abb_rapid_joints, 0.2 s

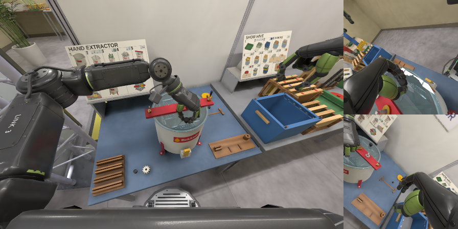R joints 109 82 -71 107 102 -88 4, 401 -369 1191, 0 -1 -100, 90 43 -1, 36, tips 15 21 125, 24 73 125, 6 72 125, -10 40 66, -21 39 60. L joints 93 21 -89 98 113 -59 -33, 386 -66 1024, -1 -1 -100, 26 97 -1, 13, tips 15 -31 124, 23 -59 126, 6 -58 125, -10 -43 56, -22 -41 51. Torso joints 433. Base. Camera 100 -3 1397, 64 0 -77, 0 -100 0
T_ROB_R: MoveAbsJ [108.9,81.9,-71.1,107.5,102.4,-88.1,4.2], vmax, fine, tool0;
T_ROB_R: g_MoveTo 36.3;
T_ROB_R: Set_thumb [14.8,21.0,124.7];
T_ROB_R: Set_index [23.8,72.5,125.4];
T_ROB_R: Set_middle [6.4,72.1,125.5];
T_ROB_R: Set_ring [-9.9,39.8,66.1];
T_ROB_R: Set_little [-21.4,39.1,59.7];
T_ROB_L: MoveAbsJ [93.2,21.3,-88.8,98.3,113.1,-59.2,-32.9], vmax, fine, tool0;
T_ROB_L: g_MoveTo 13.0;
T_ROB_L: Set_thumb [15.5,-30.5,124.0];
T_ROB_L: Set_index [23.5,-59.3,125.6];
T_ROB_L: Set_middle [6.5,-57.9,125.1];
T_ROB_L: Set_ring [-10.0,-43.3,55.7];
T_ROB_L: Set_little [-21.7,-41.4,50.8];
Set_torso [432.5];
Set_base [0.0,0.0,0.0];

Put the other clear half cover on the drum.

T_ROB_R: MoveAbsJ [108.9,81.8,-71.1,107.4,102.4,-88.1,4.2], vmax, fine, tool0;
T_ROB_R: g_MoveTo 36.5;
T_ROB_R: Set_thumb [14.9,20.3,124.7];
T_ROB_R: Set_index [23.6,72.8,125.3];
T_ROB_R: Set_middle [6.4,72.6,125.5];
T_ROB_R: Set_ring [-9.9,39.8,66.2];
T_ROB_R: Set_little [-20.9,39.1,59.2];
T_ROB_L: MoveAbsJ [93.1,21.2,-88.8,98.2,113.0,-59.2,-32.9], vmax, fine, tool0;
T_ROB_L: g_MoveTo 0.0;
T_ROB_L: Set_thumb [17.4,-50.3,117.1];
T_ROB_L: Set_index [21.4,-47.8,121.5];
T_ROB_L: Set_middle [6.1,-50.6,121.9];
T_ROB_L: Set_ring [-10.1,-43.5,55.5];
T_ROB_L: Set_little [-21.0,-40.6,51.6];
Set_base [-0.1,-0.1,0.0];
